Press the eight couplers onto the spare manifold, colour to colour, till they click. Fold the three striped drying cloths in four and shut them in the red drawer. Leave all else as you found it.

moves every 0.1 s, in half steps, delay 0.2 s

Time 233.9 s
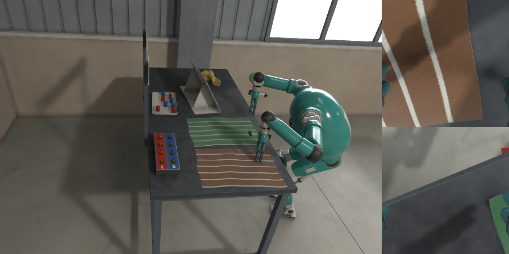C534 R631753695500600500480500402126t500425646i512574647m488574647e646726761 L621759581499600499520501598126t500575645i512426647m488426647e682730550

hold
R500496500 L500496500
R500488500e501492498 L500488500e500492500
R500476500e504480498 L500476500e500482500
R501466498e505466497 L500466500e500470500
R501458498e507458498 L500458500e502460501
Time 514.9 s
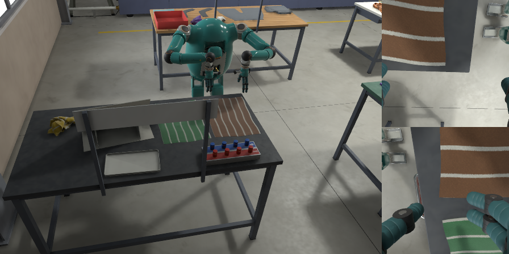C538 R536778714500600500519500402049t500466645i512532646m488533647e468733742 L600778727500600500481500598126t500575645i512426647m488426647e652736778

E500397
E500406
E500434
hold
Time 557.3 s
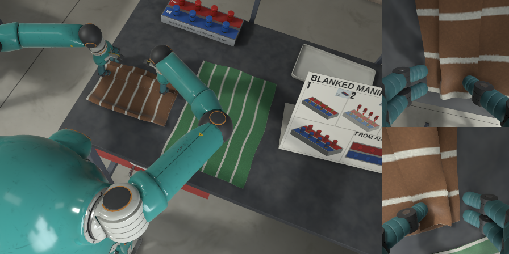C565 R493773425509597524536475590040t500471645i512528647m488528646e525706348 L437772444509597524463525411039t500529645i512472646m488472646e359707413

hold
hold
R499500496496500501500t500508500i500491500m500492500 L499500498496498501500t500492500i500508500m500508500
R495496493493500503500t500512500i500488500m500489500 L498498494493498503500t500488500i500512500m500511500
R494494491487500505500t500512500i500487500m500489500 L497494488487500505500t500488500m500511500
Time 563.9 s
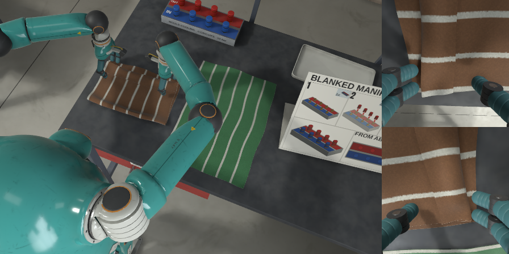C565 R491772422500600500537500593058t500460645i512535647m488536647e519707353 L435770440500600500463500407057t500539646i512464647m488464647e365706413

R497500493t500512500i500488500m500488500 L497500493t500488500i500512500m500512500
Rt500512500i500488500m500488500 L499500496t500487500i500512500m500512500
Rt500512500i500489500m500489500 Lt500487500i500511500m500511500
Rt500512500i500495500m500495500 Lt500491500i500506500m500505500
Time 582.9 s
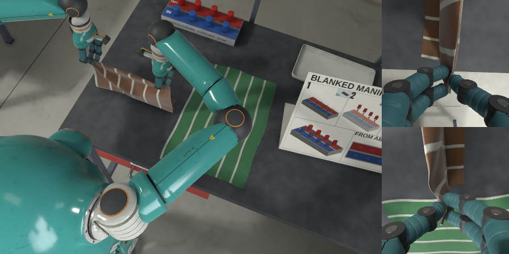C565 R488738398500600500537500593000t500493646i512506647m488506646e535686339 L429737422501600500462500407000t500512646i512496647m488497646e353686413

R484538459 L484538459
R486538458 L484538459
R486540460 L482540460
R485542461 L482540460501500502500
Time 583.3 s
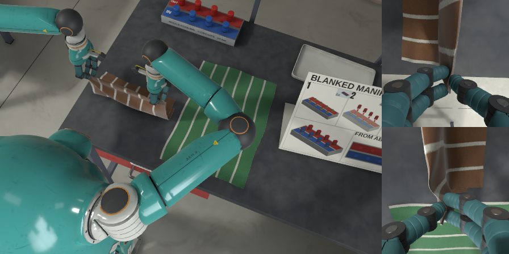C565 R485747389501600500537499593000t500493646i512506647m488506646e537690335 L425746413501600500462500407000t500512646i512496648m488497646e349690413

R485542461e509514490 L485542461
R486542460 L485542461
R485540463 L483542462
R485540461 L483540462
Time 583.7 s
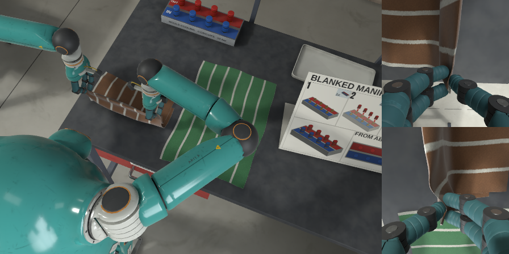C565 R481756380500600500537500593000t500493646i512506647m488506646e539694333 L422755404500600500462500407000t500512646i512496648m488497646e347695413

R485542461 L485542461
R485542461 L485542461
R485542461 L484540459
R485540461 L485538461
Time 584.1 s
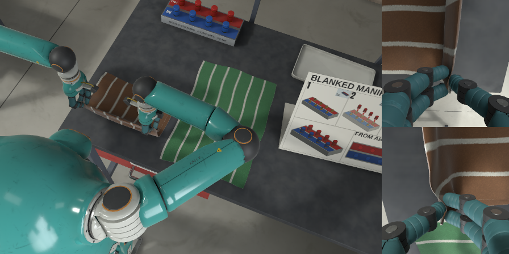C565 R478765372500600500537500593000t500493646i512506647m488506646e540699332 L418764396500600500462500407000t500512646i512496647m488497646e345700412

R487530467 L487530467
R490520476500502500500 L489522477
R496512489 L493510488
L499504496
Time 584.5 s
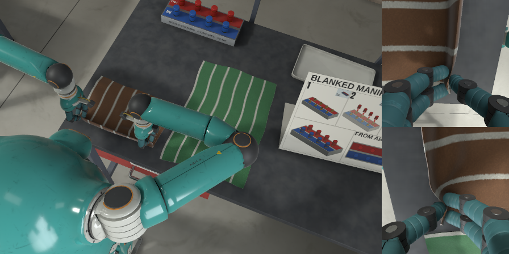C565 R475772364500600500537500593000t500493646i512506647m488506646e540703330 L415771388501600500462500407000t500512646i512496647m488497646e344705412

hold
hold
hold
L500500500500498500500
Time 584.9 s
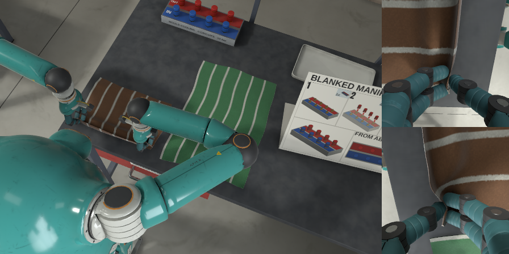C565 R474773363500600500537500593000t500493646i512506647m488506646e540704330 L415772387501600500462500407000t500512646i512496647m488497646e344705412

Rt500528482 Lt500469481m500521488
Rt500517489i500488493m500489493 Lt500480488i500513492m500510493
Rt500494498i500509499m500509499 Lt500502497i500491498m500489499
Rt500478500i500522500m500523500 Lt500518499i500477499m500475500
Rt500474501i500526501m500525501 Lt500522500i500473500m500475501
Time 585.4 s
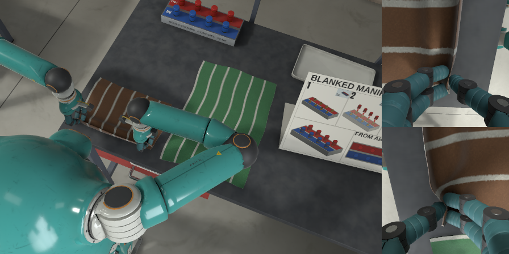C565 R474773363500600500537500593000t500493645i512506646m488507646e540704330 L415772387501600500463500407000t500511646i512495647m488496646e344705412

Rt500478501 Lm500478501
Rt500491500i500509500m500508500 Lt500508500i500490500m500490500
Rm500502500
Rt500501500
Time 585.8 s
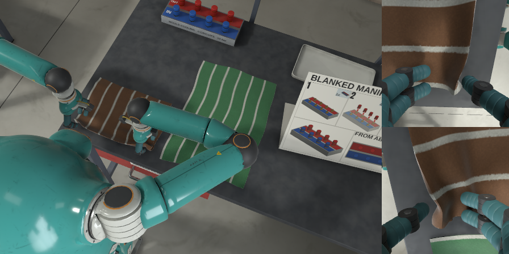C565 R474773363500600500537500593045t500468645i512530647m488530646e540704330 L415772387501600500463500407044t500531645i512470646m488471646e344705412

hold
hold
hold
hold
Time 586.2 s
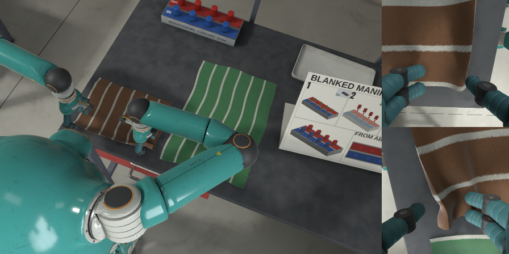C565 R474773363500600500537500593045t500468645i512530646m488531646e540704330 L415772387501600500463500407046t500532645i512469646m488469646e344705412

hold
R500490500 L500492500
R500480500 L498482501
R502468499 L499468503
R502460499 L501462502
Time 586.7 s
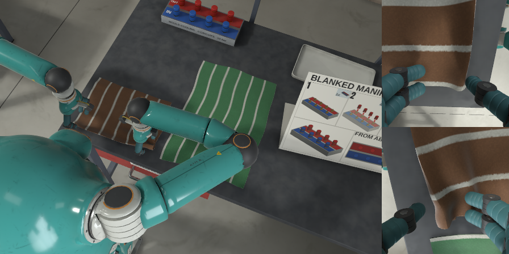C565 R474772364500600500537500593045t500468645i512530646m488531646e540703330 L415771387501600500463500407046t500532645i512469646m488469646e344704412

R500456500 L501458502e501466502
R500458500 L501460502498502501500
R500464500 L501466502
R500476500 L500476500
